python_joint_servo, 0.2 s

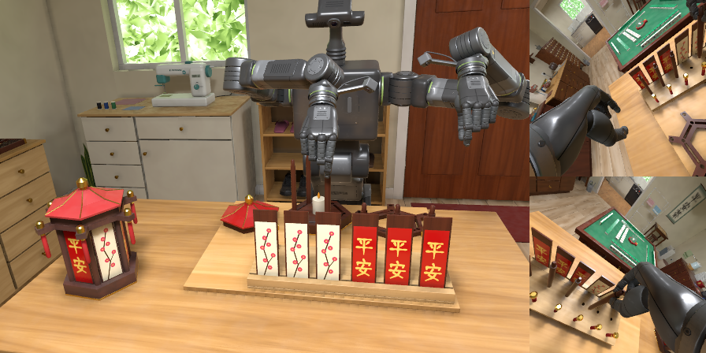R joints 113 7 -96 64 -108 72 -119, 650 16 259, 8 0 -100, 100 1 8, 1, tips 15 35 124, 16 59 125, 6 44 68, -10 41 60, -21 40 54. L joints 90 62 -52 108 70 -93 39, 506 316 290, 6 0 -100, -100 -1 -6, 18, tips 15 -24 124, 15 -70 126, 6 -43 74, -10 -40 66, -21 -39 59. Torso joints 241. Base. Camera 1505 74 589, -91 -21 -37, -20 98 -6
right.servo_j([1.975, 0.123, -1.681, 1.120, -1.880, 1.254, -2.076])
right.gripper.move(0.001)
right.move_thumb(0.015, 0.035, 0.124)
right.move_index(0.016, 0.059, 0.125)
right.move_middle(0.006, 0.044, 0.068)
right.move_ring(-0.010, 0.041, 0.060)
right.move_little(-0.021, 0.040, 0.054)
left.servo_j([1.571, 1.079, -0.909, 1.892, 1.218, -1.617, 0.688])
left.gripper.move(0.018)
left.move_thumb(0.015, -0.024, 0.124)
left.move_index(0.015, -0.070, 0.126)
left.move_middle(0.006, -0.043, 0.074)
left.move_ring(-0.010, -0.040, 0.066)
left.move_little(-0.021, -0.039, 0.059)
torso.move(0.241)
base.move(0.000, 0.000, 0.000)

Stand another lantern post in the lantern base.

right.servo_j([2.035, 0.253, -1.670, 1.381, -1.872, 1.327, -1.964])
right.gripper.move(0.000)
right.move_thumb(0.016, 0.048, 0.120)
right.move_index(0.018, 0.045, 0.120)
right.move_middle(0.006, 0.044, 0.066)
right.move_ring(-0.010, 0.042, 0.058)
left.servo_j([1.572, 1.078, -0.910, 1.891, 1.217, -1.617, 0.688])
left.move_index(0.015, -0.071, 0.125)
left.move_ring(-0.010, -0.040, 0.067)
